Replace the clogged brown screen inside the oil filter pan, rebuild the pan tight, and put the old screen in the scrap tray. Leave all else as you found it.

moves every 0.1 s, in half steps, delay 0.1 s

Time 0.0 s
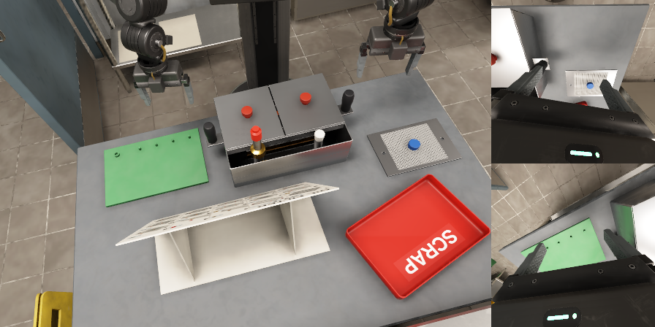C559 R432681405500600500600500499110e393598451 L573670410500600500600500499110e608587460

hold
R500496500 L500496500
R500484500e500484500 L500484500e500484500
R500466500e500466500 L500466500e500466500
R501452502e500454500 L498452501e500454500
R499444503e501450502 L499444503e499450503
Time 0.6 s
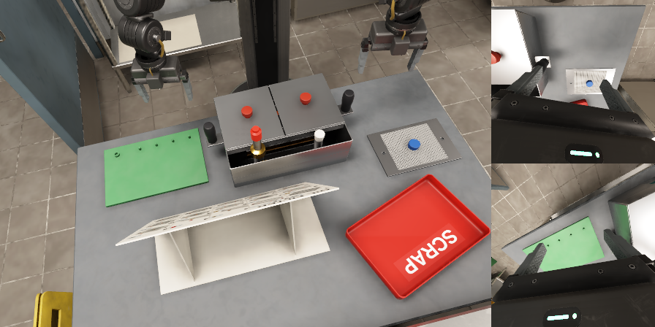C559 R432676405500600500600500498110e393594451 L573665410500600500600500499110e608584460

R498448501e501452502 L501448502e499452503
R500456500e500458500 L500456500e500458500
R502460499e500460500 L500460500e500458500
R500460500e500460500 L500460500e500458500
R500458500e500458500 L500458500e500458500
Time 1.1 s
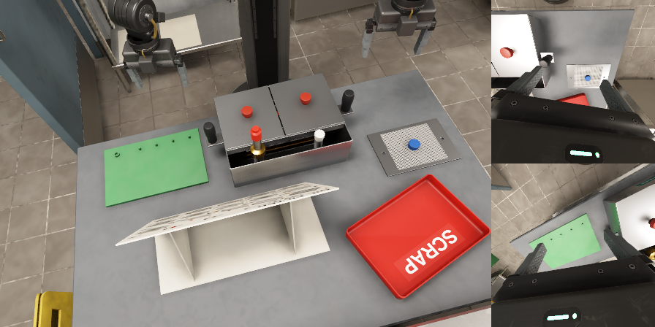C559 R432663405500600500600500498110e393582452 L573652410500600500600500499110e607571460

R500460500e500458500 L500460500e501460497
R500470500e498464496 L500470500e503464497
L500486500
hold
hold
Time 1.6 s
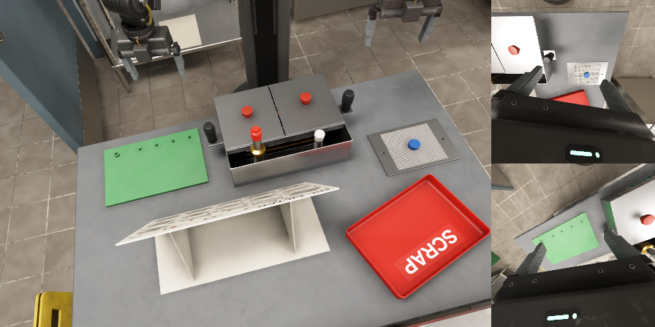C559 R432656405500600500600500499110e393573451 L573645410500600500600500499110e608562460

L500498500
hold
hold
B507500500
B520500501
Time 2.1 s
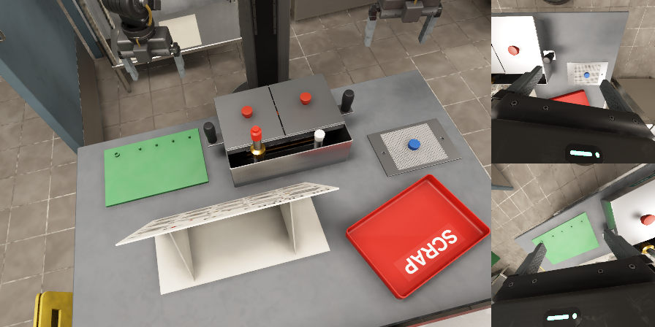C559 R432656405500600500600500498110e393573451 L573645410500600500600500499110e608562460

R500502496 B534500503
B546500504
B554500504
B558500504
B558500505
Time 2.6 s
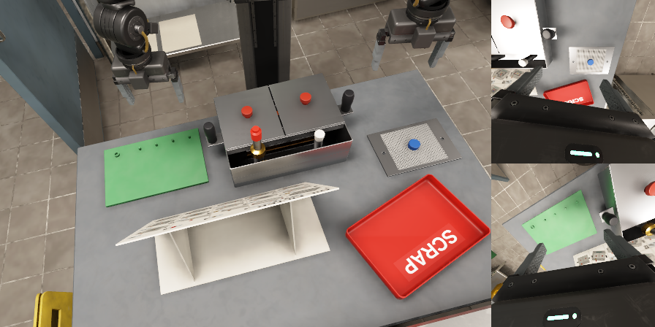C559 R433656382500600500600500499110e393573431 L574645388500600500600500500110e608562442

B551500504
B541500504
B530500503
B515500502
B504500507
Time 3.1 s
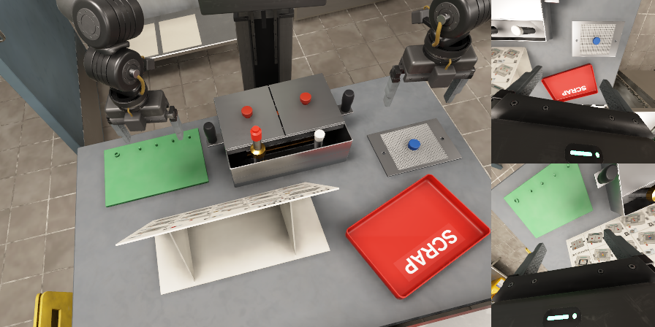C559 R435657358500600501600500501110e395573405 L576645366500600501600500501110e609562418

B500500522
L501496508 B500500539
R508498499 L507502501 B500500549
R508502494 B500500546
B500500531
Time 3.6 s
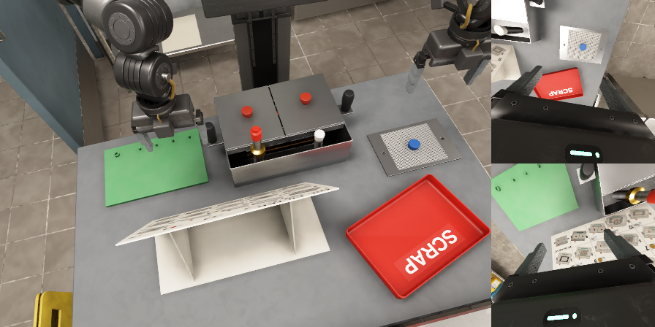C559 R453656352500600500599500513110e405573394 L591645377500600500599500513110e617562429

B499500512
R488498503 L487494501
hold
hold
hold
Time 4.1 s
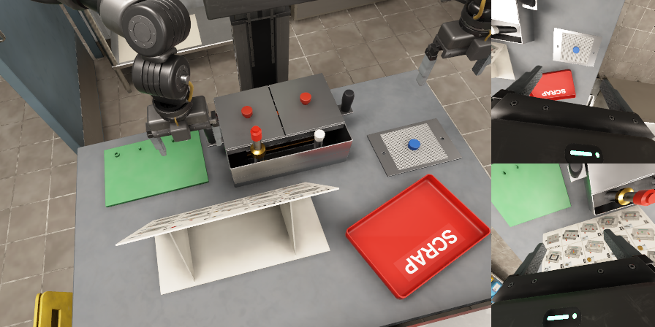C559 R457656351500600500599500516110e411573389 L594644381500600500599500517110e621562436

L506502499
hold
hold
hold
hold
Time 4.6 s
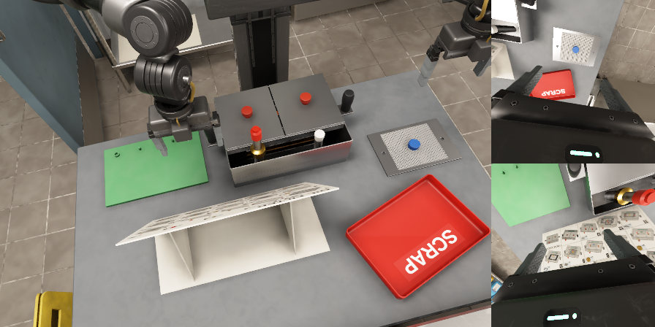C559 R457656351500600500599500516110e411573389 L595645381500600500599500517110e621562436

R502500499500462500500e505486506 L502500499500530500500
R503500501500424500500 L503500501500560500500
R501498502500408500500 L501500502500572500500
R500500504500412500500e507484506 L495500502500568500460
R505506511500438500500 L479508507500550500460
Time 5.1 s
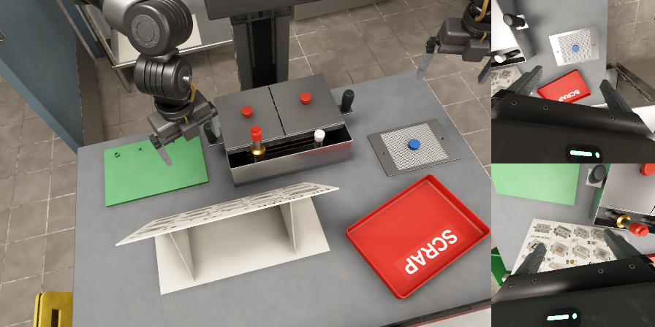C559 R458656351500600500577500564110e412571390 L595645380500600500597500475110e620561436

R515512524500466500460 L460518514500530500460
R527520540500472500460 L435532521500526500460e484502485
R535526552500468500460 L414538528500532500460e476502476
R535528559500464500460 L405542532500536500474e470506468
R535528559500464500471 L403544533500536500500e466510463
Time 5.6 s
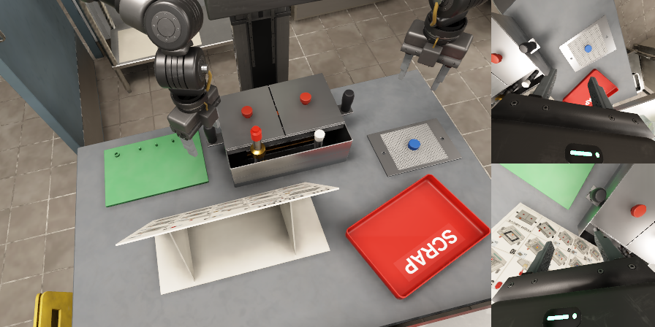C559 R464661360500600500549500587070e413570390 L580652386500600500583500445053e616561433

R535530559502464499500 L405544532501536502500e458512460
R537530558502464499500 L407544531501536502500e450512457
R537528558500462500500 L407544531501536502500e444514455
R536528556500464500500 L407542531501536502500e437516454
R538530560502464499500 L405544532500538500500e428520453
